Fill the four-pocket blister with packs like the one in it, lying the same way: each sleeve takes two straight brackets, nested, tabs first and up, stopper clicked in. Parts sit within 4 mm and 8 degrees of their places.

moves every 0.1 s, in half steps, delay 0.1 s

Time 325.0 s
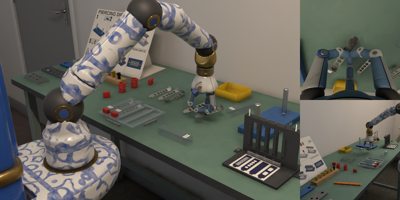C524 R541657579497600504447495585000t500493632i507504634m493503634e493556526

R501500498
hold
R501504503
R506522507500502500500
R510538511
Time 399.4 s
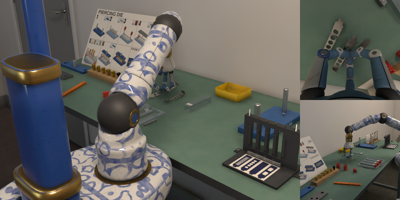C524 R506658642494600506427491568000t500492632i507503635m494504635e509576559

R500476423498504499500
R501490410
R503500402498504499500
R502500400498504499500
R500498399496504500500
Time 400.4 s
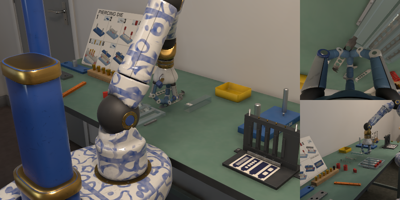C524 R506655596497600505431494572000t500492632i507503635m494504635e508545526

R500514461
R500504485497500501500
hold
hold
R508522506
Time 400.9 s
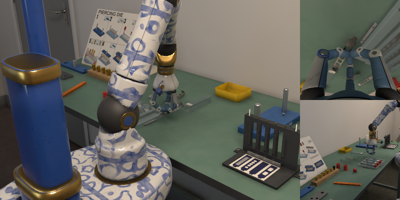C524 R506657586497600504432495573000t500492632i507503635m494504635e506542521

R515542511498498499500
R518536515
R518516515
R515504511
R515500511
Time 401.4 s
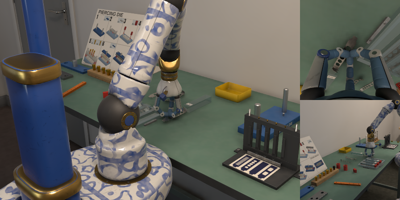C524 R509663588497600502431496573000t500492632i507503635m494504635e511547526

R520500518
R530498527
R537500534
R539500535
R525500522
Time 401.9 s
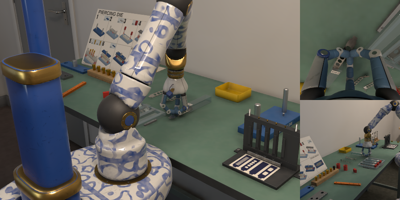C524 R516664595497600502431496573000t500492632i507503635m494504635e515550529

hold
R500498500
hold
hold
Rt500499499i498499496m502499496
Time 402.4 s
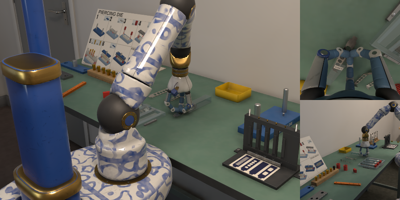C524 R519664598497600503431496573000t500492632i507503635m494504635e516552531

R499498502t500492501i506504498m494503498
R496496505t500487501i511507498m489507498
R496496505t500488501i511507499m489507499
R497494503m492505500
R496492500500498500500
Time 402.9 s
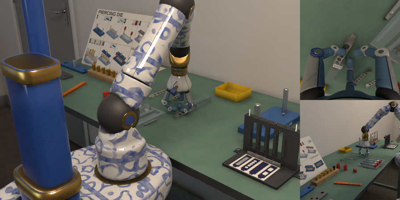C524 R519663598497600503431496573022t500480633i516509632m484509632e516552531

R493494490500486500500e504498491
R489498480499474497500e505494485
R487500475499466497500
R486500474499464497500
R487500475499466497500
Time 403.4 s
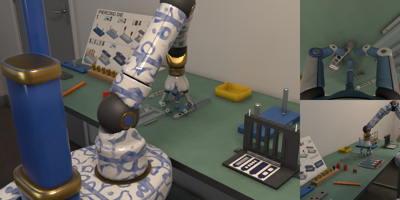C524 R516662594498600502418497558027t500479633i518511632m482511632e516551528

R487498475499466497500
R486500474496466498500
R487500476496468498500
R493500486498480499500
R498498495500492500500
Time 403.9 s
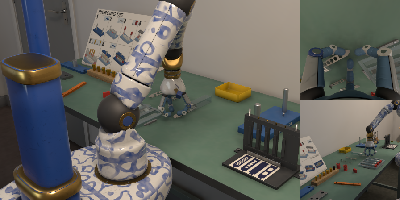C524 R513662588500600500405500532027t500479633i518511632m482511632e515549525

hold
hold
R500518500500500500500
R500534500500498500500
R500526500
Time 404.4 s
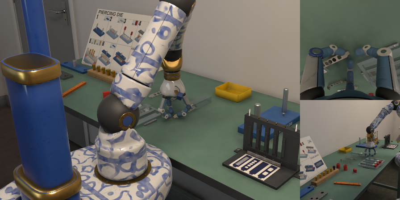C524 R513665587500600500404500529027t500479633i518511632m482511632e516549525

hold
hold
Rt500505500i496498500m504498500
hold
hold
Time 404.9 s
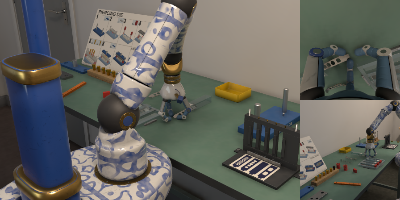C524 R513667587500600500404500528025t500480632i518511632m482510632e517550526

Rt500504501i497498501m504498501
R500502500i497498501m504498501
Rt500503500i497498500m504497500
Rt500499500i496497500m499500500
R500502500i496497500
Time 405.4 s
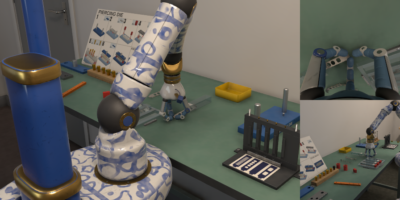C524 R513666587500600500404500528013t500485633i512507633m488508633e517550526

Ri496498500
Ri496498500
Ri496498500
Ri496498500
Rt500501500i500500499m501499500
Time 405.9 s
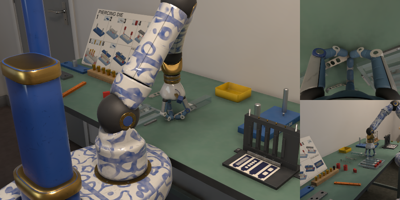C524 R513666587500600500404500528009t500485632i506504632m487508632e517550526

Rt500503499i498499498m503498498
Rt500503498i498499497m504497497
Rt500503498i497498498
Rm503497499
R500502500t500503499
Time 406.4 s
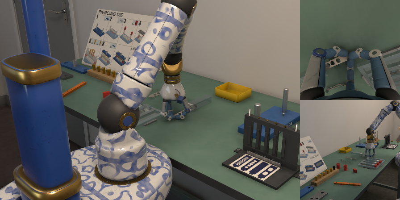C524 R513667587500600500404500528005t500486632i504502630m489508631e517550526

hold
hold
hold
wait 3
R505498504500498500500
R508494510
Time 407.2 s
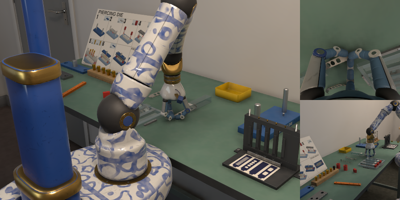C524 R513667588500600500404500528004t500486632i503502629m489508632e517550526

R517494516
R523496521i500500501m501497499
R529500524m500497500
R530500527i501501501
R528500526
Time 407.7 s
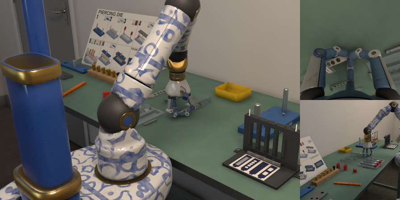C524 R519666593500600500404500527005t500486633i503502630m489507632e519553528

R526500525500502500500
R518500515
hold
R500498500
hold
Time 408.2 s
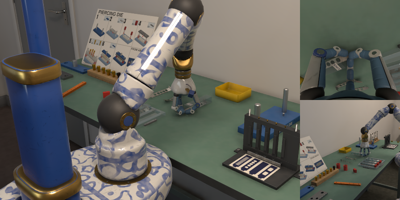C524 R523666597500600500404500528005t500486633i504502631m488507632e522556531

Rt500502499m501498499
Rt500501500m500499500
Rt500499500m499500500
Rt500499500i501501500m499501500
Rt500498499i502501500m498501500
Rt500497500i503502500m497502500
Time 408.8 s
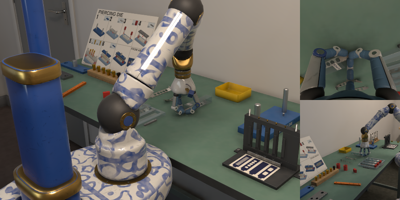C524 R523666597500600500404500528007t500485633i504502631m488508633e522556531

Rt500497500i503502500
Ri505503501m499500500
Rt500500499i506503501
Rt500501500m501499500
hold
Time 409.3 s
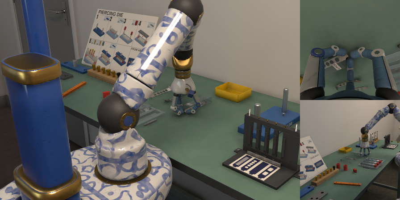C524 R523666597500600500404500528015t500482633i509506631m485509632e522556531

Ri502501500
R498500499i502501501
R497496497i502501501
R495486496
R495462502
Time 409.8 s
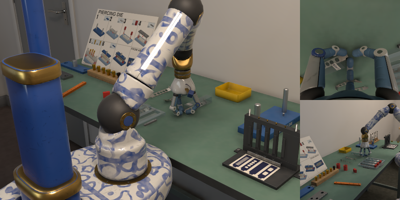C524 R523665597500600500404500528016t500483633i513508632m486508632e522556530

R492444512503504499500
R480456539509514500500
R468478565515524500500
R462492579518528499500
R461496581520530500500
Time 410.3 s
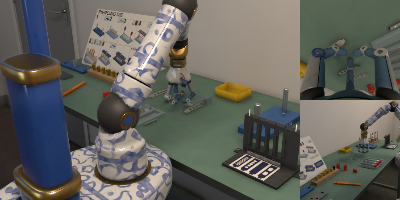C524 R519656604501600506407498537017t500483633i514508632m486508632e517553530

R460498583522530501500
R463498582522528501500
R461496581521528503500
R461496581521528503500
R461498581522528505500
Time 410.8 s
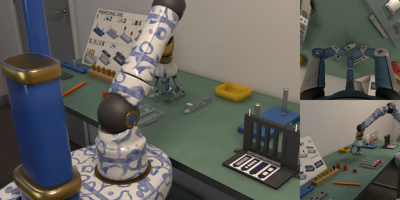C524 R508655627503597523421489560017t500483633i514508632m486508632e510555541

R464498576522526505500
R479498547514516504500
R493498516
hold
hold
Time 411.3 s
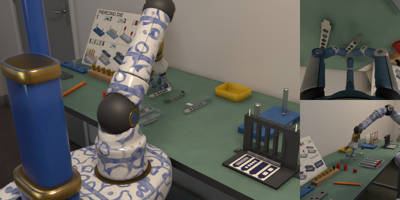C524 R501655642505594534433478571017t500483633i514508632m486508632e504559549

R494514513487500505500
R488528526474500510500
R486536531466502513500
R486534527468502512500
R487534518478500510500
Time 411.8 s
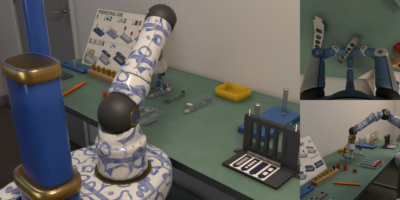C524 R499658645500598522434484573017t500483633i514508632m486508632e505570558

R492534512487500505500
R498520504
hold
R500504500
hold
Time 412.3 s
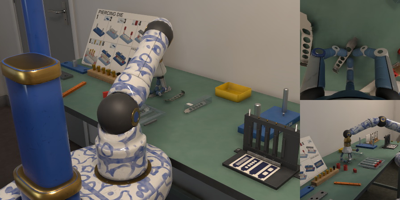C524 R497665648495600507435491576016t500484631i514508632m486508632e503582565

Rt500501501i498499500m502498500
R499502502t500504501i496498500m504497500
R499500502
Rt500503501i496498500m504498500
Rt500503501i496497500m504497500
Rt500503501i496497500m504497500
